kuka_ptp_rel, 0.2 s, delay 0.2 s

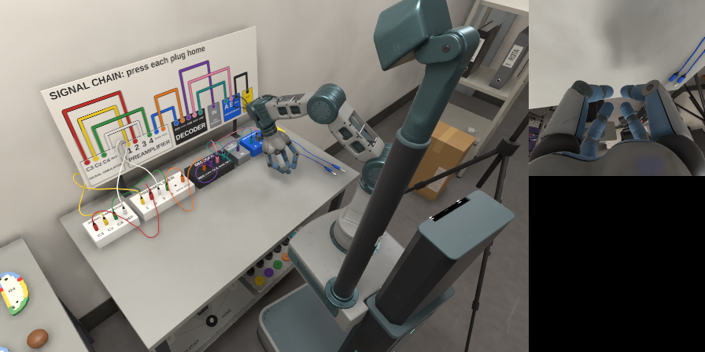R joints 60 -90 48 76 31 87 121, 452 -20 97, -44 -28 -85, -41 -78 48, 24, tips 0 -21 158, 22 0 157, 0 22 158, -22 0 158. Torso joints 586. Base. Camera -282 600 965, 59 -41 -70, -53 -85 6

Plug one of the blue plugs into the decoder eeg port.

PTP_REL {A1 -5.55, A2 14.13, A3 -0.40, A4 4.67, A5 5.33, A6 -1.77, A7 -11.86}
GRIP(24.2)
